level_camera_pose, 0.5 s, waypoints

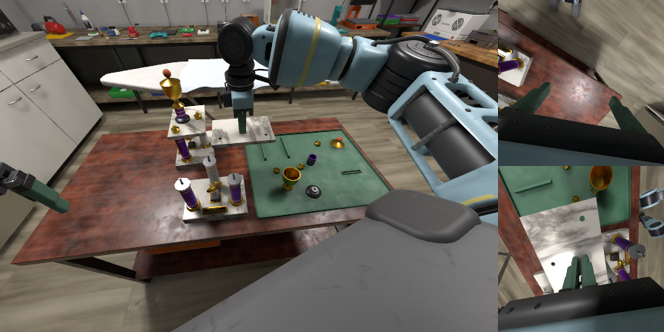R -20 297 403, 0 100 0, 13 0 -99, 6. L -386 267 112, 0 100 0, -90 0 -44, 110. Base. Head -26 49. Camera 513, 0 76 65, 100 0 0
R495574351500600500513500401006 L403567278500600500410500456110 B500500500 E500500

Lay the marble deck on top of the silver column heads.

R474569332500600500512500401000
